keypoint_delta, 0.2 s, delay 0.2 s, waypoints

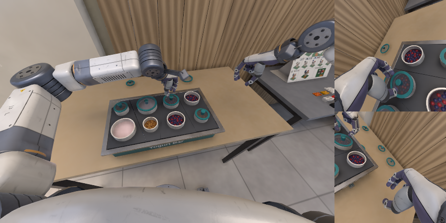R 331 297 414, -1 100 0, -52 -1 85, 33, tips 15 23 124, 23 71 125, 6 71 125, -10 40 66, -21 39 59. L 14 361 410, 0 100 0, -47 0 -88, 32, tips 15 -23 124, 24 -71 125, 7 -70 125, -10 -41 66, -21 -39 58. Base. Camera 533, 0 78 62, 100 0 0

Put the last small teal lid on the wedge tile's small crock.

R499500500501501500500501499t500500500i500500500m500500500l500500500 L439513552508503513498499508t500500500i500500500m500500500r500500500l500500501 B500500500
